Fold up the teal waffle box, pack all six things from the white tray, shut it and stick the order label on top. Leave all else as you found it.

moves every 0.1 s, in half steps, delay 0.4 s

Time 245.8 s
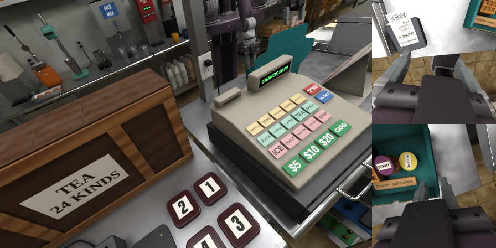C542 R579618487506598480404501473030e562501529 L659587543503599487403500475094e638473587

R489482541 L559468410469510473500e507500484
R482470568 L604444336443520454500
R488472555498498498500 L585442354448520461497
R497482527497496496500 L541456411465514478500
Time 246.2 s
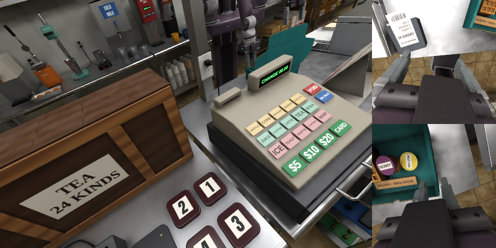C542 R579618488506598480404500473030e562501530 L660586542505599486403501475093e638473587

R502488510497496496500 L518466444475510486497
R503488506495496497500 L511470451478510490500
R503488506495496497500 L510470453480512491497
R503486506495496497500 L510470453480512493500
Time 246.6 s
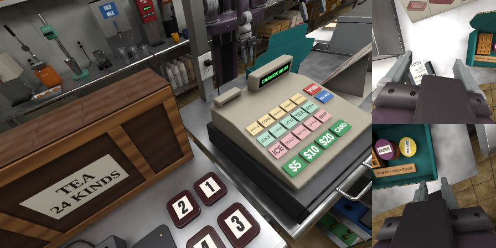C542 R577613497507597479404501472030e560494536 L676577515524586454403518484088e640475582

R505486505495496497500 L511472451480510491500
R505486505495496497500 L512470453480510491500
R519474482486488492500 L503450428472520489497
R550450442470472479500 L484418383453538486496
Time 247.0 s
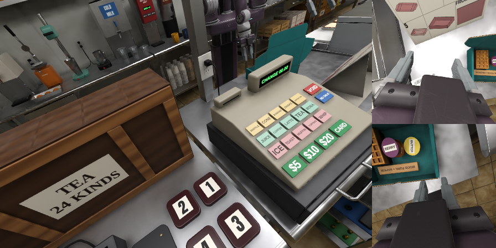C542 R578611498510596476405503469030e559492539 L678571504525577441403523489082e643473579

R581422420460456469503 L460400361445552488500
R601400429458444461500 L434406374448562491497
R602388457461436463500 L414424406459568497500
R590388492468430467500 L404446441470570502497
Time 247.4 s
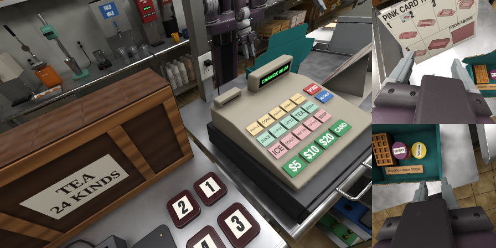C542 R583604493521592466409505459030e558489540 L679560487520560422404529498078e645475574

R571398519475430474500 L405472473484570501500
R548414540483430483500 L411498494496570501497
R521432549487432494503 L425524512510566498500
R496452554491434504500 L442544527519560494497
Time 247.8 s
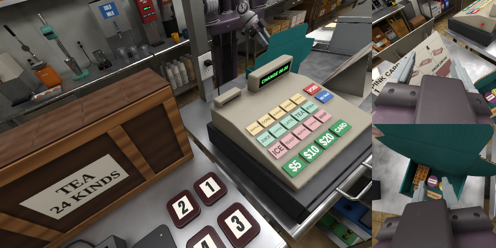C542 R604583482558572461438508422033e555483539 L663545465480534408412536532072e649480566

R471468552492438514500 L465562539528554489500
R448480546491444526500 L489576549535548481497
R425488532488450535500 L516586552540538474500
R407496515485456541500 L540590552543530468497
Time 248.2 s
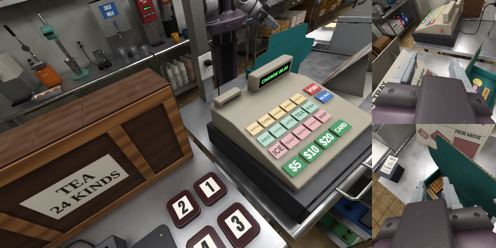C542 R610569490573566483476501403036e552478541 L648548466445537425433534566066e653486561

R427498481488468537500 L564594547543522459500
R480494437494484521500 L585594543544514451497
R520494409 L579570530533506459500
R534494400 L543534512516502479497
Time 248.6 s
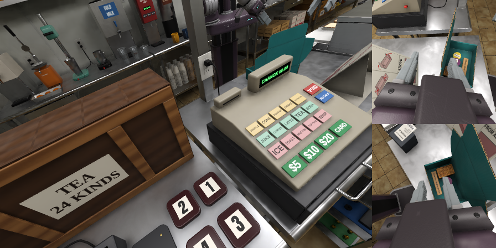C542 R595566498558581505519492402036e546473545 L650567477434565462465518592060e658497553

R534492400
R532490400 L496496503499500496497
R526492422
R513498461 L498496502500500500497
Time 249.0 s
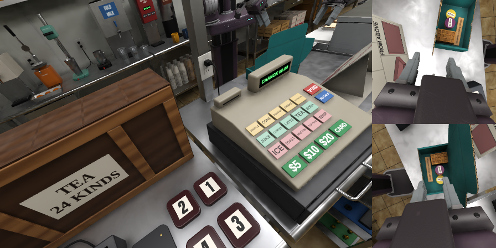C542 R596564481549587507527492404036e550480536 L664581483451586484474503596054e661505549

R504498491
L499498504500500500497
hold
L498498502500500500497
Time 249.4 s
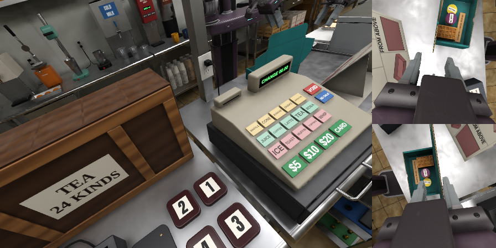C542 R601563466549587507527492404036e553490526 L664581483453587484474504596048e660504549

hold
L498498500500500500497
hold
L498498502498500498497
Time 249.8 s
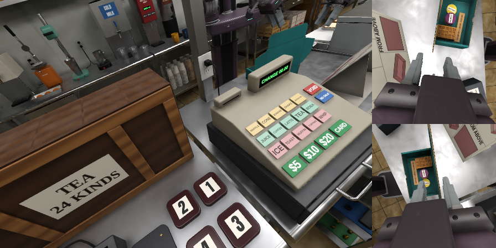C542 R601563466550587506526491404036e553491525 L664581483452587484474503596042e660504549

R495500505 L494498503
R493500505 L494498503500500500497
L494498503
L496498503500500500497
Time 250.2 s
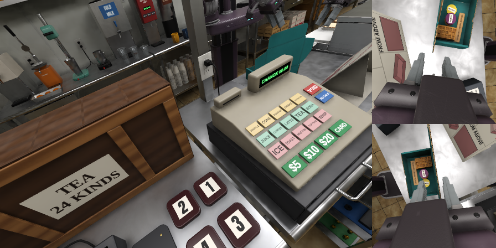C542 R601563465550587506526491404036e553491525 L664581483453587484474504596036e660504549

L498498502
hold
R508518499
R521550492500500498494
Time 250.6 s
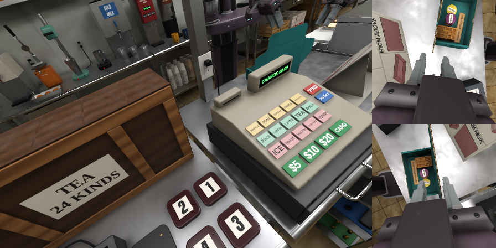C542 R600563466550587506526491404036e553491526 L663581483453587484474504596030e660504549

R529564493
R528556499500500500493
R517534505
R505512507500500500493
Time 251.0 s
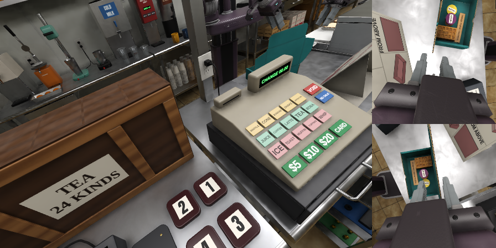C542 R602566465550586506526491404036e553492525 L663581483453587484474504596030e660504549

R498500509
R495498507500500498494
R497498505
R498498502498500500497
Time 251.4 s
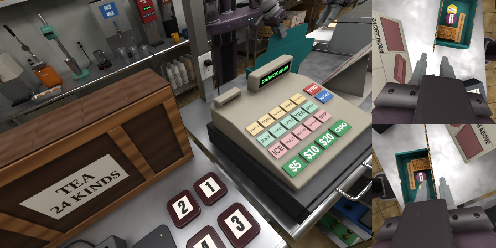C542 R607577465550586506527492404016e557499522 L663581483453587484474504596030e660503549

R499500504491500498500 L490524500
R498500509479500494497 L475564498498498500500
R496502513470502491500 L469578498
R496504513466502490500 L473562495498498498500
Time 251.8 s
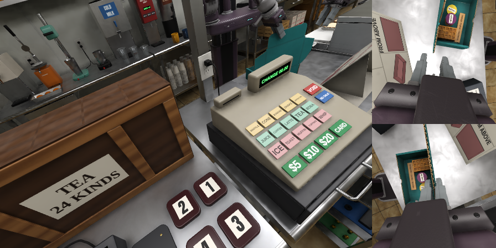C542 R607577465550586506527491404007e557498522 L663581483453587484474504596030e660504549

R496504511466500490500 L477546496498498498500
R498504509466500492500 L481534495498498500493
R498506509468502492500 L487522496500498500500
R498506509468502492500 L494508499502496500493
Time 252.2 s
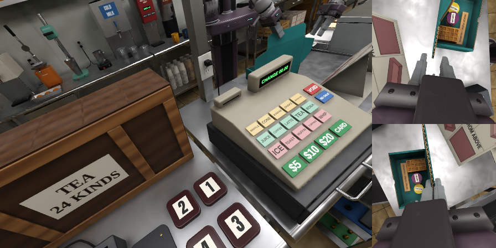C542 R606577467555583490525472407006e555490528 L658594482453586483473504596030e659509546

R495506507468502492500 L496500503502496500500
R495506507468502492500 L499496504502496502493
R498510509461500489500e497516515 L498496502502496502500
R498512509450500485500e500530510 L498498502502498500496e500504500
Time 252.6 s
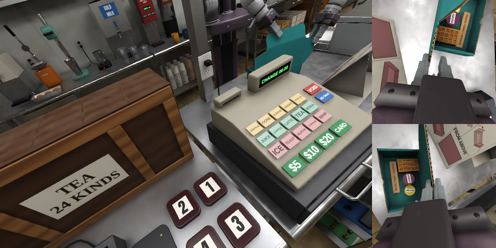C542 R606577469560575472523450417006e554486533 L655600481453586482471504596018e658512544

R495516507440502485500 Le500498498
R495518505434504484500 L498498502500500500497
R494520503432504482500
R494522503434502482500
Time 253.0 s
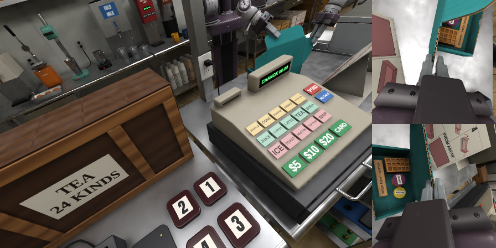C542 R605579472565563457519431430006e553487536 L656600482453586482469503595005e658512544

R494522503446502485510
R496522503470502491500
R497526505489502496511 L497502505502502502504
R498528502
